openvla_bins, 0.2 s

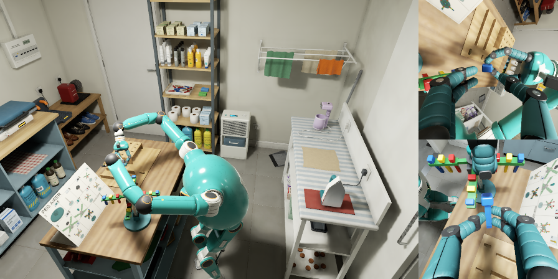R -537 155 1665, 14 99 -2, -98 14 -14, 5, tips 0 -11 145, 12 11 146, -12 11 147. L -526 147 1584, -13 17 98, -19 -97 14, 36, tips 0 27 145, 12 -27 146, -12 -26 147. Base. Camera 2201, -2 -81 -58

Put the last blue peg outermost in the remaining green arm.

128 128 128 128 128 128 0 128 128 128 128 128 128 128 128 128 127 131 141 128 129 127 74 128 128 128 128 128 128 128 128 128 128 128 128
